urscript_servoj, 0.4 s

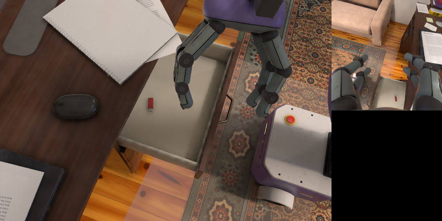R joints -19 13 -2 120 58 56 -38, 398 291 1019, -10 70 -71, 96 26 12, 81, tips 18 -49 147, 18 48 147, -18 48 147, -18 -48 147. Torso joints 484. Camera 417 459 1347, 13 -36 -93, -94 -33 0
servoj([-0.3295, 0.2333, -0.0311, 2.0876, 1.0089, 0.9792, -0.6693])
rq_move(91)
set_thumb([0.018, -0.049, 0.147])
set_index([0.018, 0.048, 0.147])
set_middle([-0.018, 0.048, 0.147])
set_ring([-0.018, -0.048, 0.147])
set_torso([0.484])

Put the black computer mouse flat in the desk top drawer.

servoj([-0.3899, 0.2390, -0.0437, 2.0734, 1.0049, 0.7659, -0.4026])
rq_move(103)
set_thumb([0.018, -0.046, 0.147])
set_index([0.018, 0.046, 0.146])
set_middle([-0.018, 0.046, 0.146])
set_ring([-0.018, -0.046, 0.146])
